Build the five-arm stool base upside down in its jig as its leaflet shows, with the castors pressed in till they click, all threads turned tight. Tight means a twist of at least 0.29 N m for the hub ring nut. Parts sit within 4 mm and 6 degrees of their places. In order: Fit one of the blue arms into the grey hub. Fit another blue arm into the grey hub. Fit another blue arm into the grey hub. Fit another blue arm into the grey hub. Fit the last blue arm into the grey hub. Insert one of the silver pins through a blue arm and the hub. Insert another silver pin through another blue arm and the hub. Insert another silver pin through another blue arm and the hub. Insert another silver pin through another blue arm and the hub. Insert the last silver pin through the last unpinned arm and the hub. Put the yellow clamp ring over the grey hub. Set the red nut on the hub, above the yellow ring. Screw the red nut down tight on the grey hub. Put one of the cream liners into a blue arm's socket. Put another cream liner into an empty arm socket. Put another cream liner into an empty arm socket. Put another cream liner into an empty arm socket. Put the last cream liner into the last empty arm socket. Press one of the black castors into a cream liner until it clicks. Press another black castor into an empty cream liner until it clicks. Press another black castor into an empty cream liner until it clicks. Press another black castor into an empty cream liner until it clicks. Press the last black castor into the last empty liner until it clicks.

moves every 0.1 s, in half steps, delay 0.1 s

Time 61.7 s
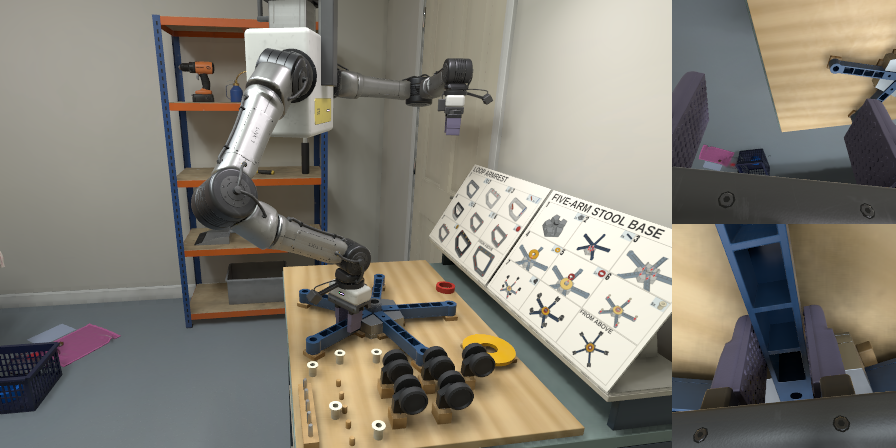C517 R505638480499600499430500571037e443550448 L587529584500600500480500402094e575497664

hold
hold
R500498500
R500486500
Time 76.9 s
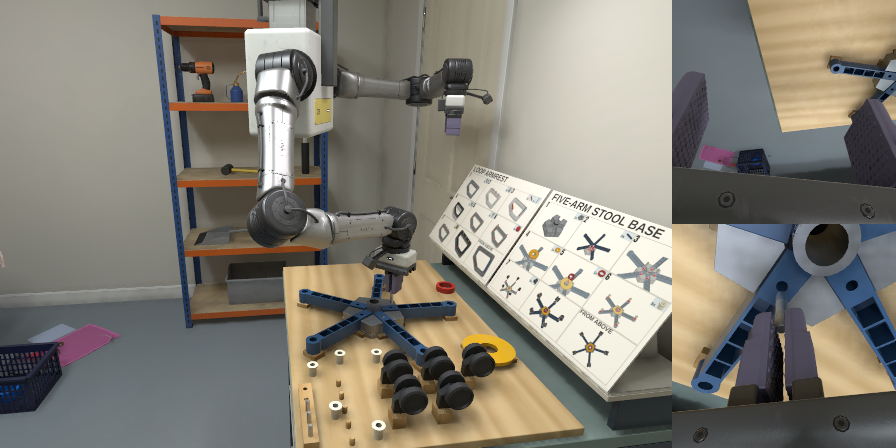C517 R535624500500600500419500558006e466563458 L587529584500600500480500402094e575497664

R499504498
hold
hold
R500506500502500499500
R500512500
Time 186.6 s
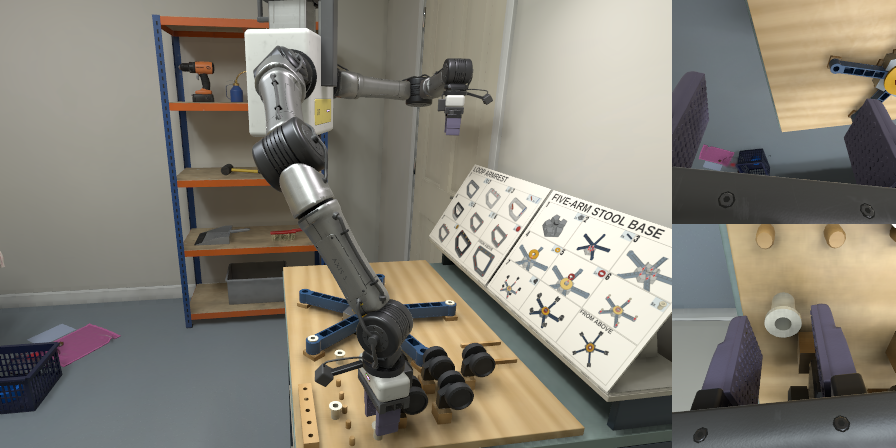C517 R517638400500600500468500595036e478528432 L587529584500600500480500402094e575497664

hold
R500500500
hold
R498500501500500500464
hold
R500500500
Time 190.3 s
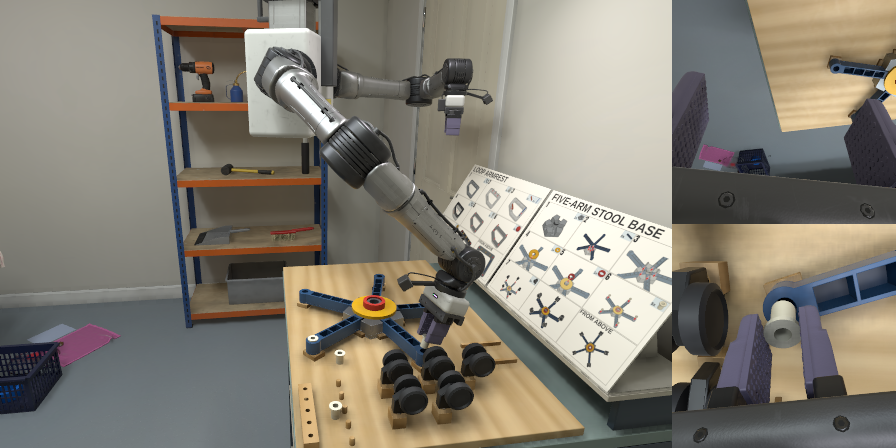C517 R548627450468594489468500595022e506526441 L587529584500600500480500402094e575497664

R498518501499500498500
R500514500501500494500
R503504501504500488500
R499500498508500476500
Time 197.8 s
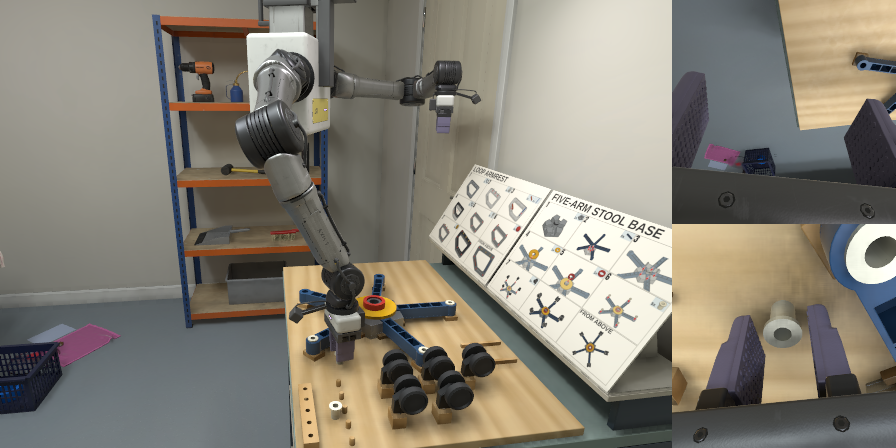C517 R501639453500600499468501595023e467519446 L584529603500600500480500402094e572497683

hold
hold
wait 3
R500492500
R500478500
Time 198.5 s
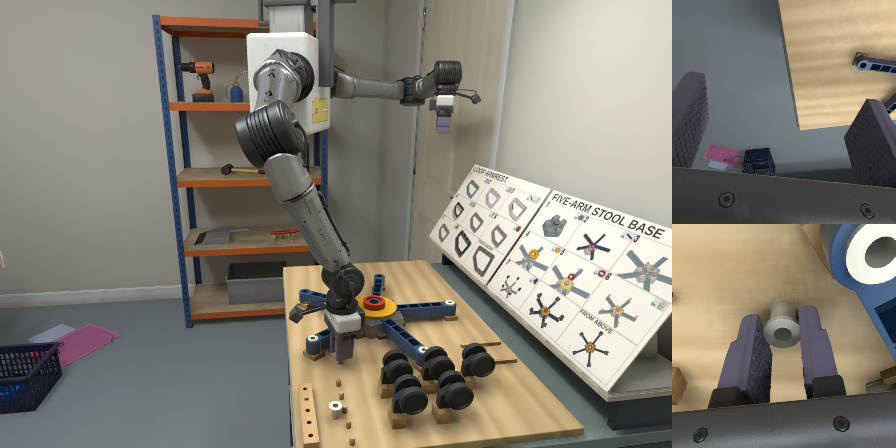C517 R501639453500600500468500595022e466519446 L584529603500600500480500402094e572497683

R505460511
R512440533499500503500
R519436557499500506500e494468492
R524448575498500508500
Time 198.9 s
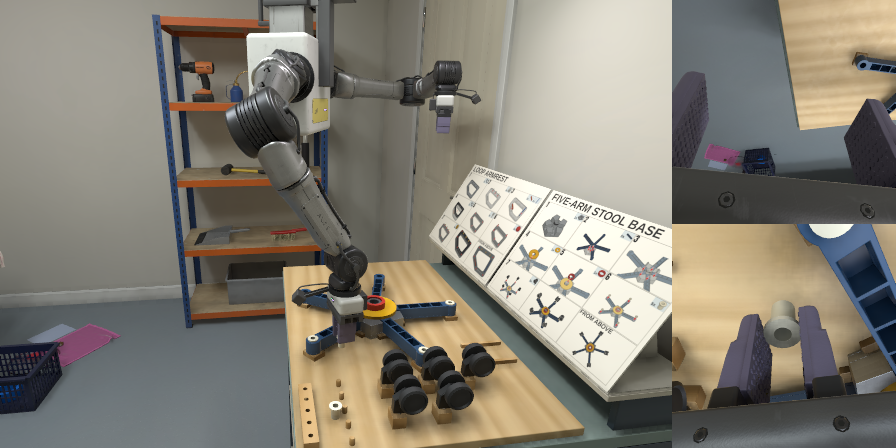C517 R503627460498600499468501595022e463512444 L584529603500600500480500402094e572497683

R530464591497500509500
R532474597497500509500
R533482598497500509500
R533488598498500511500
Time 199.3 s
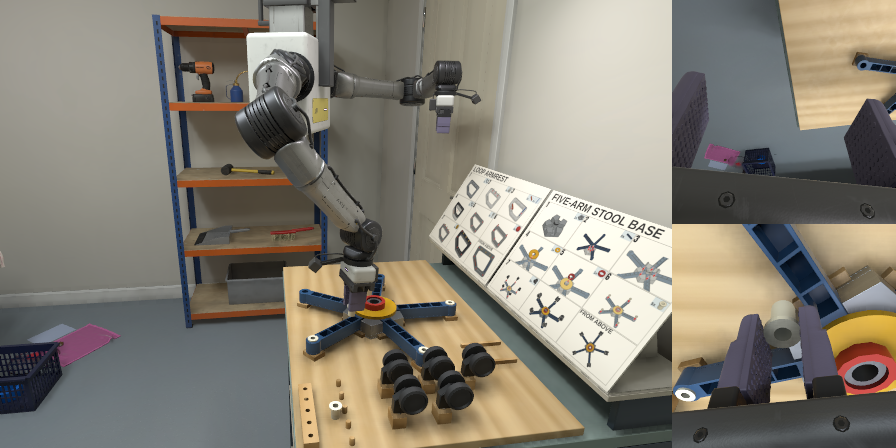C517 R510621480491600496468501595022e470516445 L584529603500600500480500402094e571497683

R534492600498500511500e569540523
R533496598497500509500e575540529
R533498598497500509500
R533500598498500511500
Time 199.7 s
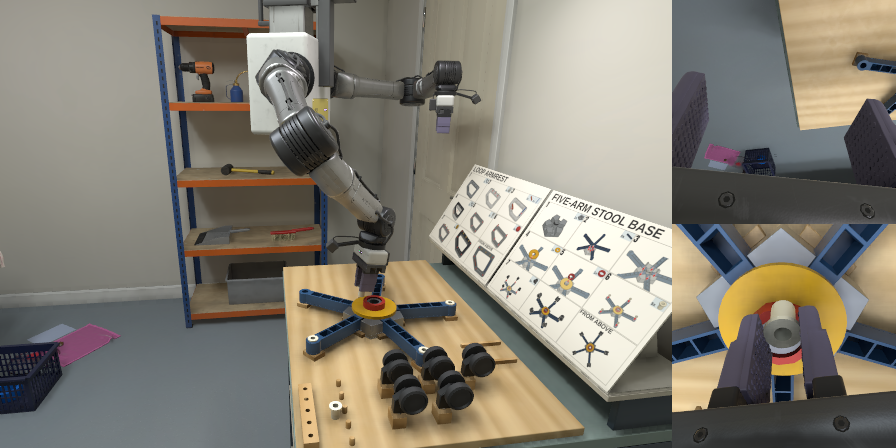C517 R517620501483598494468501595022e486525452 L584529603500600500480500402094e572497683

R534502600497500509500
R533502598497500509500
R532502597497500509500e576540562
R533504598498500508500e576536569
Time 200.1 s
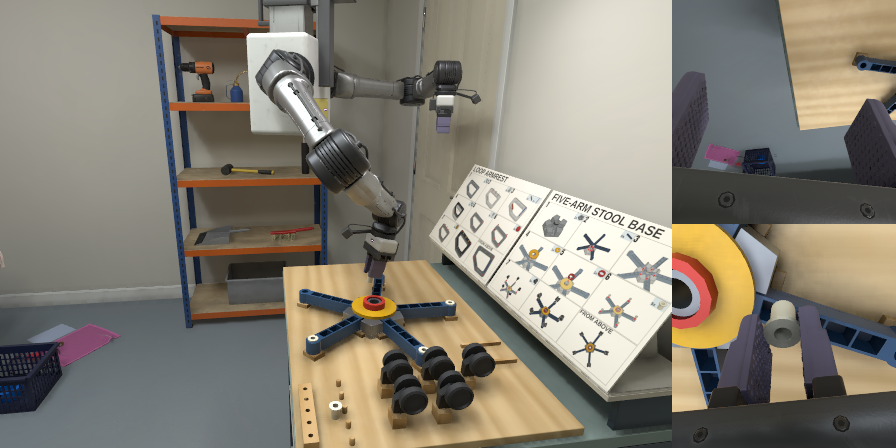C517 R524620523476597491468501595022e502535464 L584529603500600500480500402094e572497683

R534506600497500509500
R533510598497500509500
R528516585498500508500
R521522563499500506500
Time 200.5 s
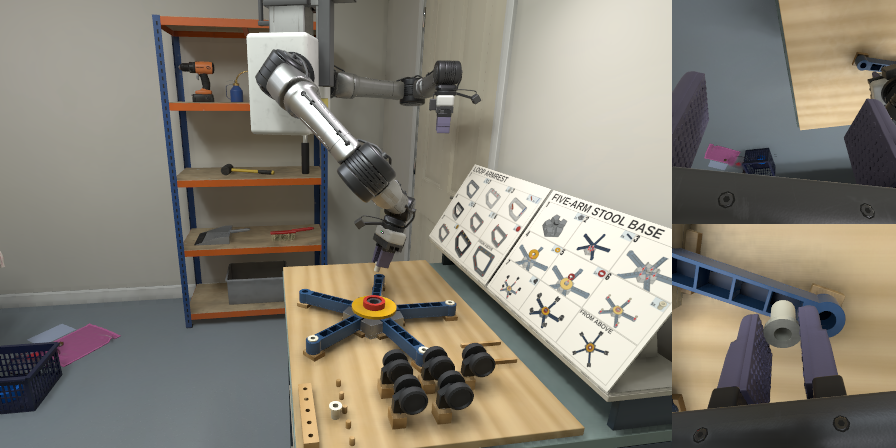C517 R531622544469595489468500595022e516543481 L584529603500600500480500402094e571497683

R511524538498500504500
R504524517
R501518502
hold
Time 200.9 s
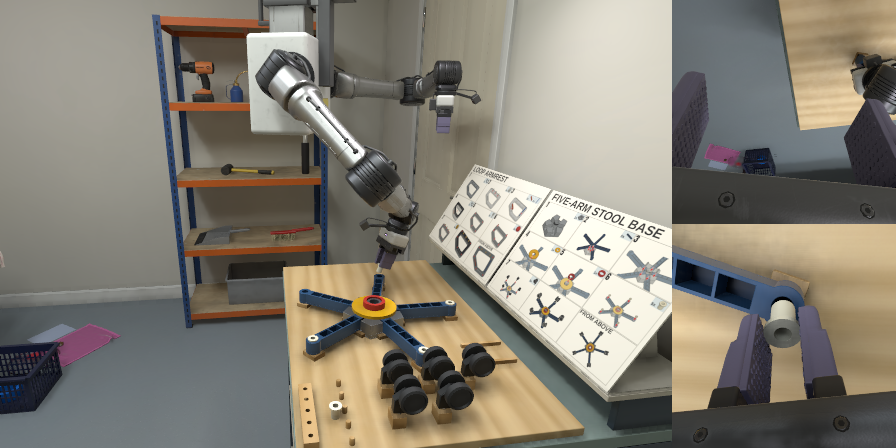C517 R533627549468594488468501595022e518547487 L584529603500600500480500402094e572497683

hold
hold
R500508500
R500516500502500499500
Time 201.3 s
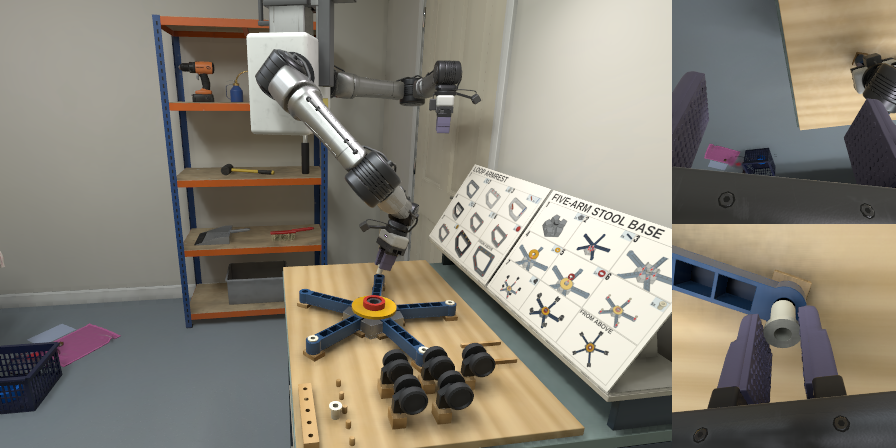C517 R533628548468594488468501595022e518547487 L584529603500600500480500402094e572497683

R500512500504500495500
R500504500504500488500
R499500498508500476500
R497502499512500468500e475494466
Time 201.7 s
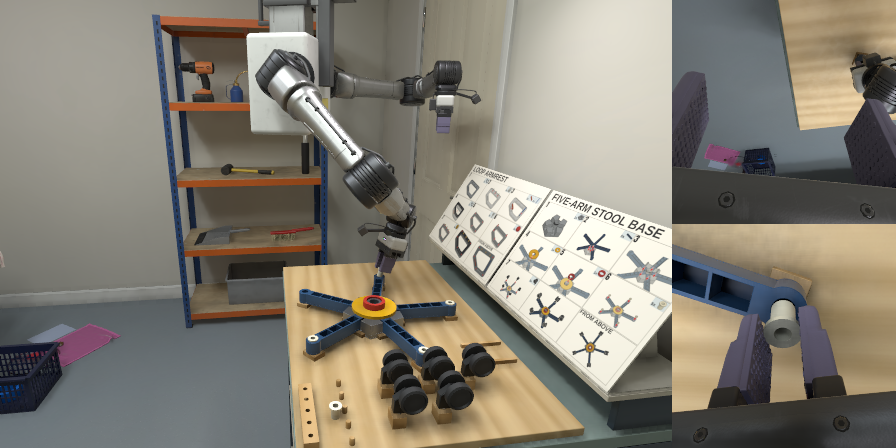C517 R533629549478597492468500595022e515548485 L584529603500600500480500402094e571497683

R493506497512500468500
R494510499510500472500
R496518501508500480500
R497522499504500488500
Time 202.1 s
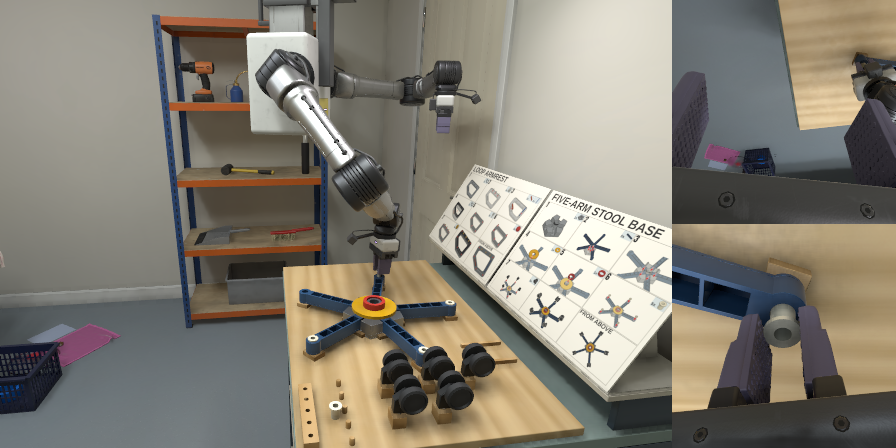C517 R532632548498600500468500595022e509548480 L584529603500600500480500402094e572497683

R499514498
hold
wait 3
R500500500500500500514
hold
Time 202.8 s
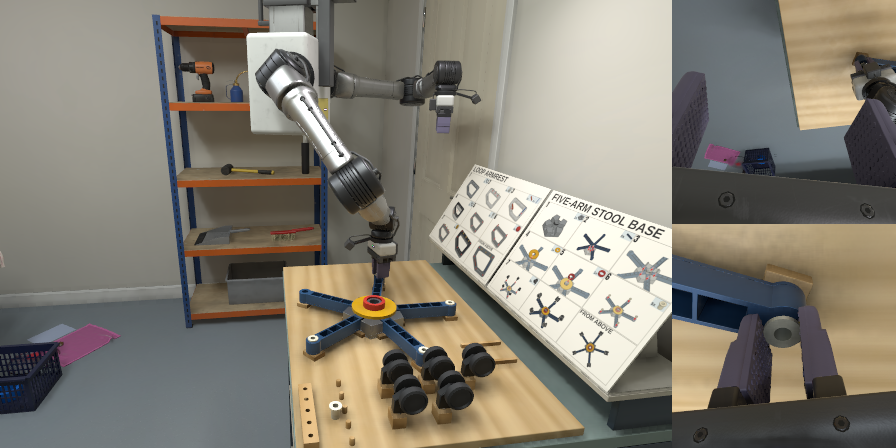C517 R532634548500600500468500595022e508549480 L584529603500600500480500402094e571497683

hold
hold
hold
hold
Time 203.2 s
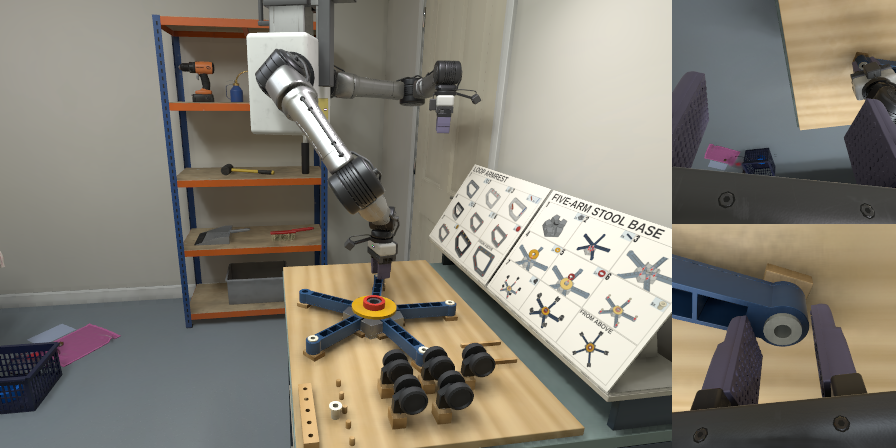C517 R532634548500600500468500595036e508549480 L584529603500600500480500402094e571497683

R499492498
R499478496
R496468473
R487466439
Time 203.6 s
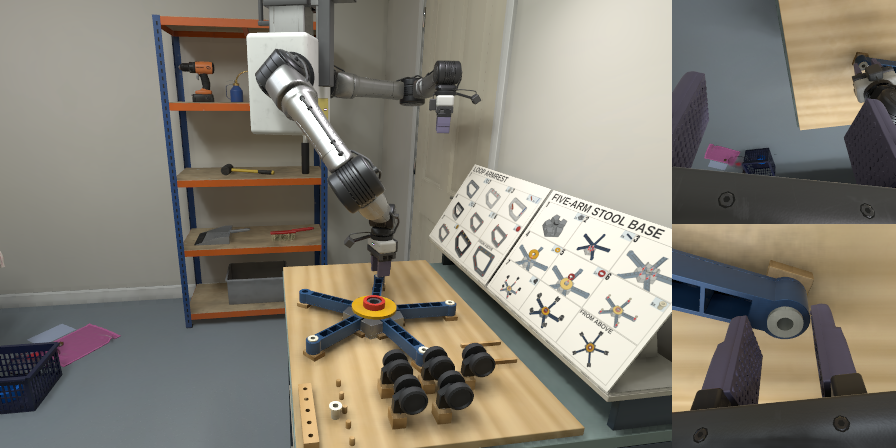C517 R531629546500600500468500595036e507547477 L584529603500600500480500402094e571497683

R477472409e462450429
R474482397
R474490394
R473496393
